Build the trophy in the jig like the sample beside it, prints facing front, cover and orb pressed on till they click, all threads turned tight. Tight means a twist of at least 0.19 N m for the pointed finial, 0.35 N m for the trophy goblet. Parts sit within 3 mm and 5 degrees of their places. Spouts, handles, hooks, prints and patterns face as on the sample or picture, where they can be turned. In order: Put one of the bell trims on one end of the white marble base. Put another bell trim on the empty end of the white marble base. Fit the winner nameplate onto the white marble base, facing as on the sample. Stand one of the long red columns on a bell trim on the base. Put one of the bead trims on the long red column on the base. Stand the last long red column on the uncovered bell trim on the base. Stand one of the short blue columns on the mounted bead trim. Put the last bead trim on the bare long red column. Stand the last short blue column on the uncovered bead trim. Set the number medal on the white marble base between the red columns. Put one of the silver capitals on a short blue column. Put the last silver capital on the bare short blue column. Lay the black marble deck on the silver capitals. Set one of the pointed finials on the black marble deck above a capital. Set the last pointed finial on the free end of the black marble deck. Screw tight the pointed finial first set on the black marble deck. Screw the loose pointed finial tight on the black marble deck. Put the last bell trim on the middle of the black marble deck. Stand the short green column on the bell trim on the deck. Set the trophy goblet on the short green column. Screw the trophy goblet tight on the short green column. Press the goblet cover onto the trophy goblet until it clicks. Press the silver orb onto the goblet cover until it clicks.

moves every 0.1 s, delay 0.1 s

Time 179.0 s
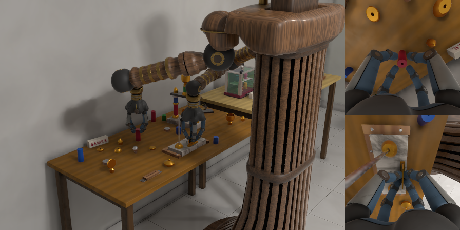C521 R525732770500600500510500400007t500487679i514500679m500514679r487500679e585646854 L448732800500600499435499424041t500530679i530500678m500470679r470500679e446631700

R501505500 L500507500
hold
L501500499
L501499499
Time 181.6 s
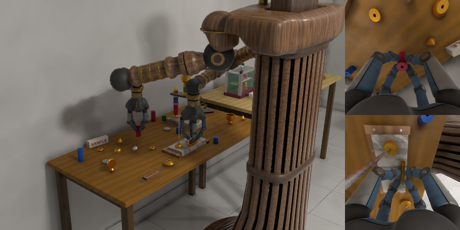C521 R525728770500600500510500400025t500478679i522500679m500522679r478500679e585645854 L449726800500600500433500426026t500522679i524500679m501477679r478500679e445629699

R503452503 L522465497500505500500e495482500
R505449506 L526468496499506499500
R507449512 L528470496499506499500
R510451517 L530472496500506500500
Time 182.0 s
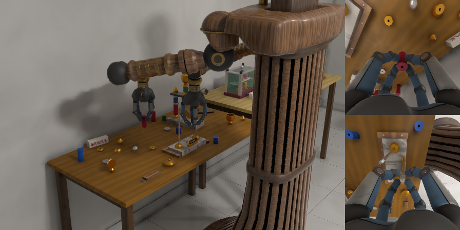C521 R527707773499600500510500400025t500478679i522500679m500522679r478500679e584636858 L459712799500600500427500432026t500522679i524500679m501477679r478500679e442621698

R514456523 L532474495500506500500
R517462530e531472519 L534475495499506499500i496499498m498505498r504501498
R521470537 L534476495499506499500
R524479542 L535478496500506500500e501489510
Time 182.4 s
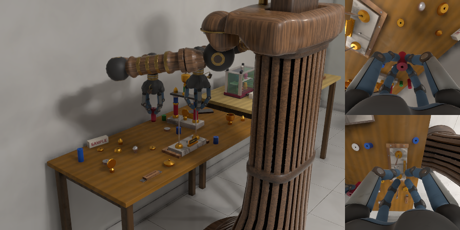C521 R533689784499600500510500400025t500478679i522500679m500522679r478500679e593625866 L473700797500600500421500439026t500522679i523500679m500477679r478500679e441617698

R525488545 L536479495500507500500e502490512
R525495546 L536479495499507499500e502490512
R525501546 L536480495499506499500
R525504546 L536481494499506500500i496501498m500506497r505500498
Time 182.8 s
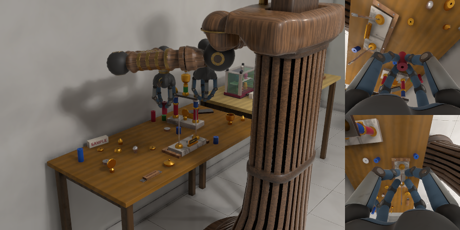C521 R543685805500600500510500400025t500478679i522500679m500522679r478500679e619618872 L489691795500600500415500447026t500522679i523499678m499477679r477500679e442611702

R525507545 L536482494500506500500
R525509544 L536483494500506499500
R524511544 L537484494499506499500e505493517
R524512544e544495491 L537484494500506499500e508492520
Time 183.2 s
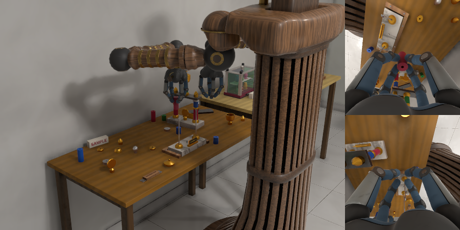C521 R554688825500600500510500400025t500478679i522500679m500522679r478500679e645617871 L505684793500600500411500455025t500522679i523500678m500477679r478500679e443609708

R524513543e540495489 L537485494500506499500e507496520
R523513543e536498489 L535488493500505500500e509496520
R523514542e530498489 L531491494500504500500
R521513539 L528494495500504499500
